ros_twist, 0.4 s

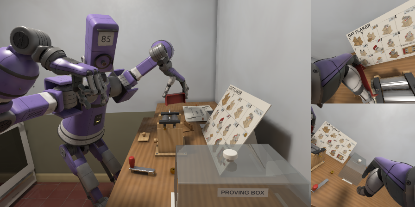R 486 -340 320, 19 9 -98, 89 41 21, 17, tips 15 24 124, 15 69 125, 7 43 74, -10 40 66. L 481 134 240, -10 -13 -99, -62 -77 16, 96, tips 14 10 124, 21 -103 125, 4 -102 125, -12 -99 121. Base. Camera 911 -657 437, -55 79 -25, 83 56 -6

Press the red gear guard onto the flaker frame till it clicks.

right_twist: {linear: {x: 0.000, y: 0.000, z: 0.000}, angular: {x: 0.00, y: 0.00, z: 0.00}}
right_gripper: {position: 0.017}
right_thumb: {thumb_x: 0.000, thumb_y: 0.000, thumb_z: 0.000}
right_index: {index_x: 0.000, index_y: 0.000, index_z: 0.000}
right_middle: {middle_x: 0.000, middle_y: 0.000, middle_z: 0.000}
right_ring: {ring_x: 0.000, ring_y: 0.000, ring_z: 0.000}
left_twist: {linear: {x: -0.064, y: -0.012, z: -0.078}, angular: {x: -0.02, y: 0.02, z: -0.84}}
left_gripper: {position: 0.082}
left_thumb: {thumb_x: 0.000, thumb_y: 0.000, thumb_z: 0.000}
left_index: {index_x: 0.000, index_y: 0.000, index_z: 0.000}
left_middle: {middle_x: 0.000, middle_y: 0.000, middle_z: 0.000}
left_ring: {ring_x: 0.000, ring_y: 0.000, ring_z: 0.000}
cmd_vel: {linear: {x: 0.000, y: 0.000}, angular: {z: 0.000}}
